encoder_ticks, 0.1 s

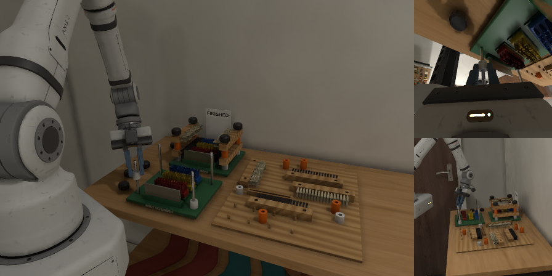R joints -37 39 121 -15 49 -10, 361 173 86, -24 -43 -87, 87 -49 0, 19. Torso joints 535. Camera -41 -498 491, 66 65 -38, 69 -72 -2
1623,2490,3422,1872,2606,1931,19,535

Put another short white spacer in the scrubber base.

1623,2536,3415,1861,2566,1946,0,535
